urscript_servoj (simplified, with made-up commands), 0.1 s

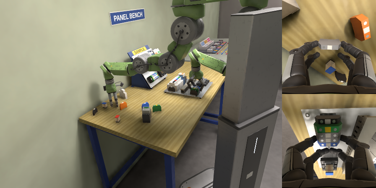R joints -23 -37 56 89 118 136 119, 373 -121 46, 9 -16 -98, 86 50 0, 54, tips 19 -36 145, 18 34 146, -18 7 139, -18 -7 139. L joints 28 29 41 16 33 -104 -8, 572 458 29, 0 0 -100, -98 21 0, 55, tips 19 37 147, 18 -34 147, -18 -34 147, -18 34 147. Torso joints 806. Base. Camera -576 737 614, 83 -36 -42, -44 -89 -10
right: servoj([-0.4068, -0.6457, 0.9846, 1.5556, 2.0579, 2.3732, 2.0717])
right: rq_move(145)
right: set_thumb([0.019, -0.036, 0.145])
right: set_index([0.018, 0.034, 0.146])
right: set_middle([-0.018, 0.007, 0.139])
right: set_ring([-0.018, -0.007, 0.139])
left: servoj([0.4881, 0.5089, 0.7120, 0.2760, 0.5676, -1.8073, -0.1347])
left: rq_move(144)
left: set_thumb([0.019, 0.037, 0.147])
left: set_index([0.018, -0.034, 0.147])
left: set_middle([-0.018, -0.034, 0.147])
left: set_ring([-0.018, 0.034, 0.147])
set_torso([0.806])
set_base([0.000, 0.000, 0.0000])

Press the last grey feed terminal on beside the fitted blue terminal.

right: servoj([-0.4093, -0.6476, 0.9885, 1.5547, 2.0517, 2.3767, 2.0695])
right: rq_move(124)
right: set_thumb([0.019, -0.043, 0.146])
right: set_index([0.018, 0.041, 0.145])
right: set_middle([-0.018, 0.022, 0.143])
right: set_ring([-0.018, -0.022, 0.143])
left: servoj([0.4882, 0.5059, 0.7103, 0.2786, 0.5650, -1.8017, -0.1371])
left: rq_move(181)
left: set_thumb([0.019, 0.027, 0.146])
left: set_index([0.018, -0.023, 0.145])
left: set_middle([-0.018, -0.023, 0.145])
left: set_ring([-0.018, 0.023, 0.145])
set_base([0.000, 0.000, -0.0001])
